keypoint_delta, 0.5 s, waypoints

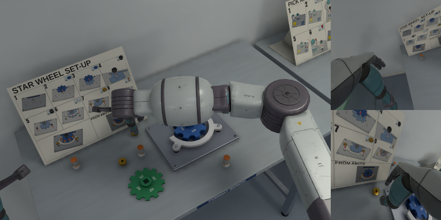R -153 879 769, 0 100 0, 21 0 98, 23, tips 22 28 153, 23 88 154, 9 54 93. L -407 631 310, -1 100 0, 75 0 -66, 119, tips 22 14 152, 30 -130 154, 6 -130 154. Camera 946, -4 72 69, 100 6 0

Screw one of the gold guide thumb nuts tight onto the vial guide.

R483542505493501499506500504t500500500i500500500m500500500 L500500500
